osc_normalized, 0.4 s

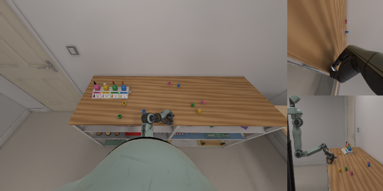R 460 -193 17, -23 -73 -64, 95 -31 0, 3, tips 20 39 148, 22 70 150, 8 52 80, -13 49 72. Base. Head 5 50. Camera 106 6 758, 64 5 -77, 8 -100 0

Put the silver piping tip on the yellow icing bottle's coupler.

[-0.001, 0.002, 0.039, 0.013, 0.000, 0.000, 1.00, 0.000, 0.000, 0.000, 0.000, 0.000, 0.000, 0.000, 0.007, -0.010, 0.000, 0.002, -0.012, 0.000, 0.000, 0.000, 0.000, 0.000]
